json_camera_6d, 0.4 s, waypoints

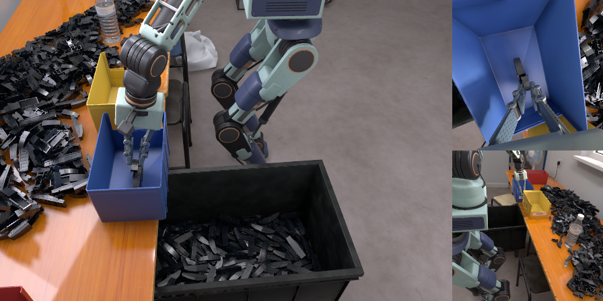R -216 15 900, -23 67 71, -97 -10 -21, 13. Camera 1431, 2 -68 -73
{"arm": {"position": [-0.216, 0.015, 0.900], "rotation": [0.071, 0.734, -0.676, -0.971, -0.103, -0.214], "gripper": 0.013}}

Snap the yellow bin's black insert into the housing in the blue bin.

{"arm": {"position": [-0.209, 0.026, 0.912], "rotation": [0.070, 0.731, -0.679, -0.975, -0.095, -0.203], "gripper": 0.000}}
